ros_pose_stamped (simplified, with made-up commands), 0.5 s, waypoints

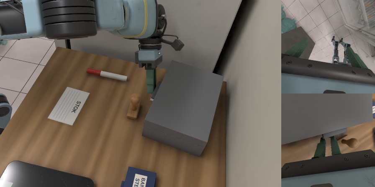R 512 -489 45, -22 -53 -82, -69 -51 51, 16. L 421 345 321, 0 0 -100, 0 -100 0, 110. Camera 146 -896 662, 40 50 -76, 84 -54 8
right_pose: {position: {x: 0.5120, y: -0.4889, z: 0.0451}, orientation: {x: 0.868, y: -0.395, z: 0.008, w: 0.299}}
right_gripper: {position: 0.0157}
left_pose: {position: {x: 0.4208, y: 0.3446, z: 0.3213}, orientation: {x: -1.000, y: 0.000, z: 0.000, w: 0.000}}
left_gripper: {position: 0.1100}

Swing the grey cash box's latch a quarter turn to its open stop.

right_pose: {position: {x: 0.5157, y: -0.4866, z: 0.0385}, orientation: {x: 0.869, y: -0.395, z: 0.008, w: 0.299}}
left_pose: {position: {x: 0.4209, y: 0.3446, z: 0.3213}, orientation: {x: -1.000, y: 0.000, z: 0.000, w: 0.000}}
